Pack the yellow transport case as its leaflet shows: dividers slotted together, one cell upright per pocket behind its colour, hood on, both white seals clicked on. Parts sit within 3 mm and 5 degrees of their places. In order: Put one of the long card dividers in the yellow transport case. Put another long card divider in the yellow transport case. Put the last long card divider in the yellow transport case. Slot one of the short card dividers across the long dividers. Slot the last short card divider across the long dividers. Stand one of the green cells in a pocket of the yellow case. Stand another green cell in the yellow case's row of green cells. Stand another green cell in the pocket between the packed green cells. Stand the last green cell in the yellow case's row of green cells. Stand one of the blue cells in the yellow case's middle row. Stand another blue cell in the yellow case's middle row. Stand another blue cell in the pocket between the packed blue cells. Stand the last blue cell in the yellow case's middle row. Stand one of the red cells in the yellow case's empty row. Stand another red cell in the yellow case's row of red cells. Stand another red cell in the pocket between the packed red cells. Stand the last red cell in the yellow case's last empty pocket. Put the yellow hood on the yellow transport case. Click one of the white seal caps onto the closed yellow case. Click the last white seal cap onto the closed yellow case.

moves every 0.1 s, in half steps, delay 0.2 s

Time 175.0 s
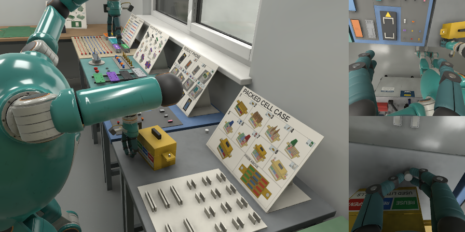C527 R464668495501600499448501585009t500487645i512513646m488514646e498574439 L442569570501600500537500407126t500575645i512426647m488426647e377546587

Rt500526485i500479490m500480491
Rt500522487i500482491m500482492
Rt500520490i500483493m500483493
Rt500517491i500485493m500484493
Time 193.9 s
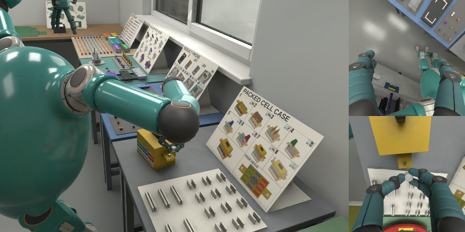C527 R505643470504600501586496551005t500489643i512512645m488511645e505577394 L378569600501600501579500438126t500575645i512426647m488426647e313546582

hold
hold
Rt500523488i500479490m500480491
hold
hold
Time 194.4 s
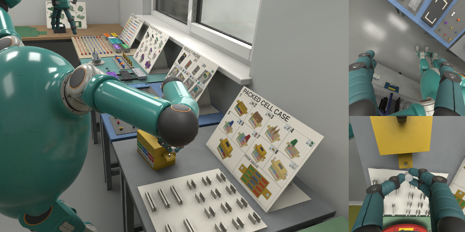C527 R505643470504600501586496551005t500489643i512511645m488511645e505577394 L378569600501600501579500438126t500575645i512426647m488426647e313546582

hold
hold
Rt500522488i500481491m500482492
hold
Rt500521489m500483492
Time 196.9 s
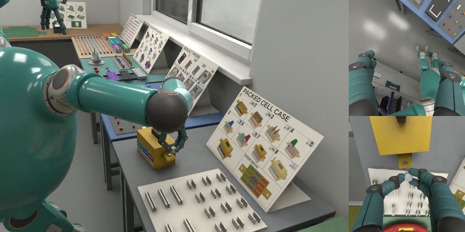C527 R505643470504600501586496551005t500489644i512511645m488511645e499569396 L367569595501600501579500438126t500575645i512426647m488426647e303546578

R485508514498500499500
R485510514
R491510510
R495510503
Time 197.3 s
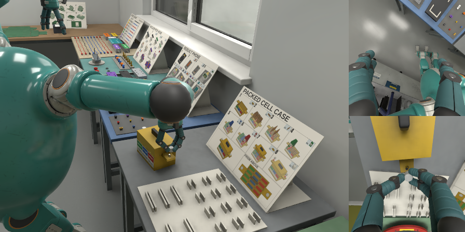C527 R502645472504600500586496551005t500489644i512511645m488511645e501563401 L367569595501600501579500438126t500575645i512426647m488426647e303546578

R498508499
hold
hold
hold
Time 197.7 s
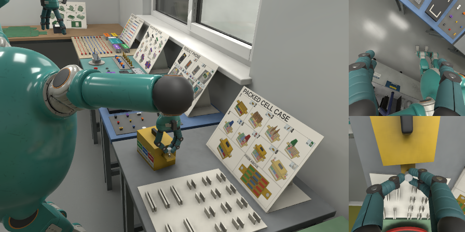C527 R501646472504600500586496551005t500489644i512511645m488511645e502561402 L367569595501600501579500438126t500575645i512426647m488426647e303546578

R502504501501500502500
R503508503
R501512502501500502500
R500514500
hold
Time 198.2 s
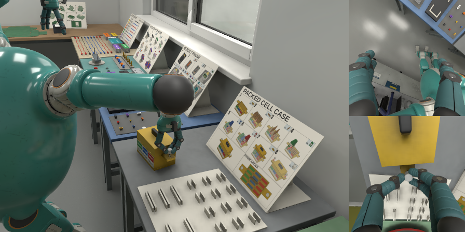C527 R502648473503600501586497551005t500489644i512511645m488511645e502561403 L367569595501600501579500438126t500575645i512426647m488426647e303546578

hold
hold
R501504502
R501506502
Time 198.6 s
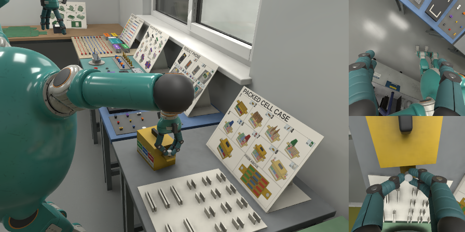C527 R502649473502600501586497551005t500489644i512511645m488511645e502561403 L367569595501600501579500438126t500575645i512426647m488426647e303546578

R500508500
R500512500
R500512500
R499508502
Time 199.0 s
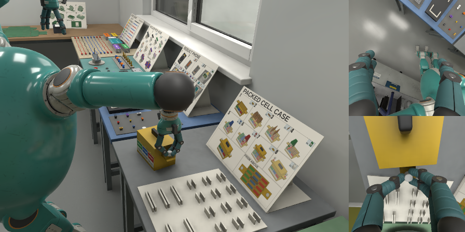C527 R502651473502600501586497551005t500489644i512511645m488511645e503560404 L367569595501600501579500438126t500575645i512426647m488426647e303546578

R499506502t500519490
R501508502
hold
hold
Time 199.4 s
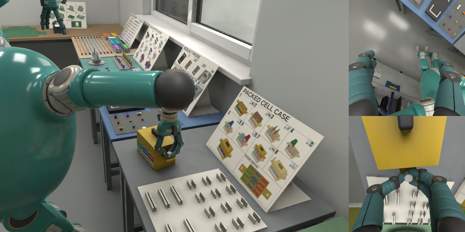C527 R502651473503600501586497551005t500489644i512511645m488511645e503560405 L367569595501600501579500438126t500575645i512426647m488426647e303546578

R500502500i500483492m500483492
R500496500500500500500
R499494502
R499492502
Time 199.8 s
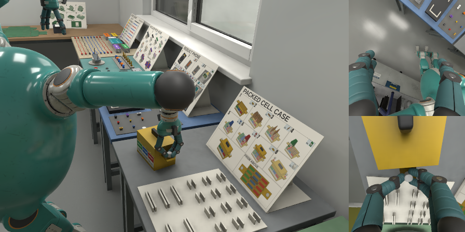C527 R502651473502600501586497550005t500489644i512511645m488511645e503560404 L367569595501600501579500438126t500575645i512426647m488426647e303546578

R499490502
hold
hold
hold
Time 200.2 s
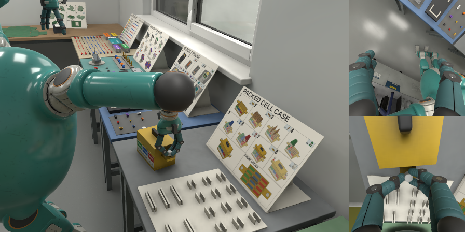C527 R502649473502600501586497551005t500489644i512511645m488511645e503560404 L367569595501600501579500438126t500575645i512426647m488426647e303546578

R500494500
R500488500
R500486500
R500486500
hold
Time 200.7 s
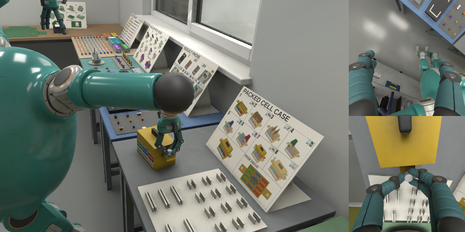C527 R502648473502600501586497551005t500489644i512511645m488511645e502561403 L367569595501600501579500438126t500575645i512426647m488426647e303546578

hold
hold
R500506500
R500510500
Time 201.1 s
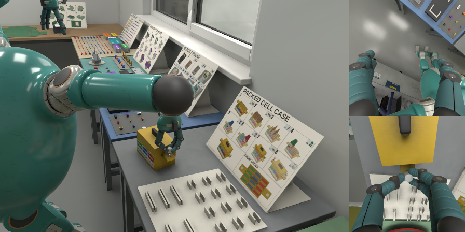C527 R502646473503600501586497551005t500489644i512511645m488511645e502561402 L367569595501600501579500438126t500575645i512426647m488426647e303546578

R500512500
R500512500
hold
R500502500
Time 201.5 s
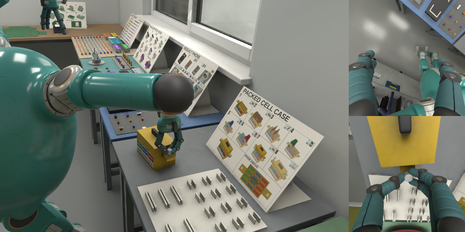C527 R502648473502600501586497551005t500489644i512511645m488511645e502561403 L367569595501600501579500438126t500575645i512426647m488426647e303546578

hold
hold
R500502500
R500506500
R500508500
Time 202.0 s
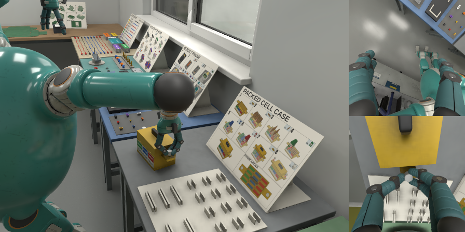C527 R502649473502600501586497551005t500489644i512511645m488511645e502560404 L367569595501600501579500438126t500575645i512426647m488426647e303546578

R500510500
R500510500
R500510500
R500508500
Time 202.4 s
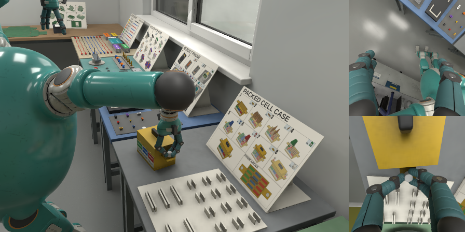C527 R502651473502600501586497551005t500489644i512511645m488510645e503560404 L367569595501600501579500438126t500575645i512426647m488426647e303546578

R500510500
hold
hold
Rt500520490i500482492m500482491
